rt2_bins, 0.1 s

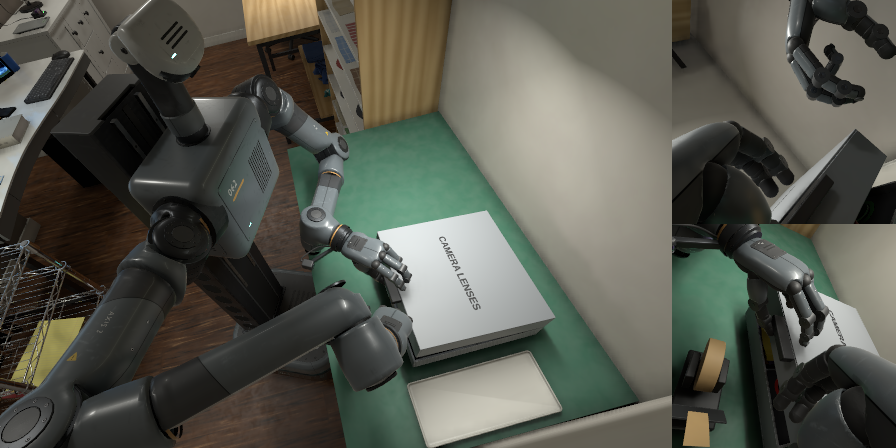R 440 -269 949, -5 -16 -99, 28 94 -17, 44, tips 17 17 124, 26 77 125, 6 77 125, -13 40 67. L 446 -111 904, 66 -22 -72, -65 31 -69, 48, tips 17 -14 124, 26 -78 125, 6 -79 125, -13 -40 67. Base. Camera 476 -449 1599, -22 55 -80, 97 19 -13

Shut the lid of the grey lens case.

0 128 128 128 128 128 128 138 128 128 128 128 128 128 128 128 128 128 128 128 127 128 124 128 128 127 129 128 128 128 128 128 128 128 128 128 128 128 128 128 128 128
